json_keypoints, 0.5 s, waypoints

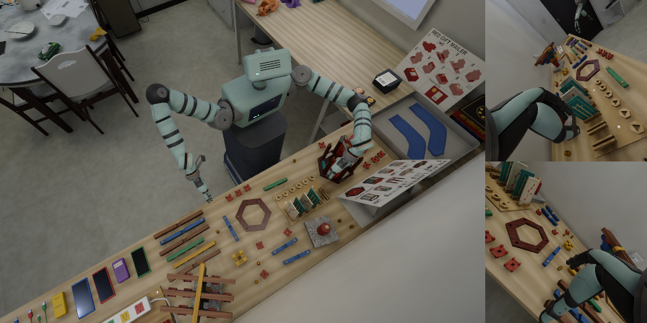R 315 -460 954, 0 0 -100, 100 0 0, 81, tips 13 -10 103, 18 89 104, 3 90 105. L 563 82 998, 1 -4 -100, -22 97 -4, 20, tips 13 -23 104, 18 -55 105, 3 -56 105. Base. Camera 765 -464 2052, -40 19 -90, 51 86 -4
{"right": {"points": [315.9, -460.4, 1073.7, 265.0, -460.3, 954.0, 365.6, -460.2, 953.5], "thumb": [12.6, -10.3, 103.3], "index": [17.8, 89.0, 104.3], "middle": [3.4, 89.6, 105.3]}, "left": {"points": [562.7, 86.9, 1117.7, 559.0, 101.3, 997.0, 567.9, 62.6, 998.6], "thumb": [12.8, -23.1, 104.5], "index": [17.6, -55.1, 104.9], "middle": [3.4, -55.8, 105.3]}, "base": [0.0, 0.0, 0.000]}

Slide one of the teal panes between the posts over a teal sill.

{"right": {"points": [315.4, -460.7, 1073.7, 264.6, -460.5, 953.9, 365.2, -460.4, 953.5]}, "left": {"points": [592.9, -11.8, 1083.1, 592.7, 8.3, 963.1, 592.6, -31.6, 963.1], "thumb": [13.1, -22.9, 104.4], "index": [17.5, -55.2, 104.9], "middle": [3.4, -55.2, 105.3]}, "base": [-0.1, 0.1, 0.000]}
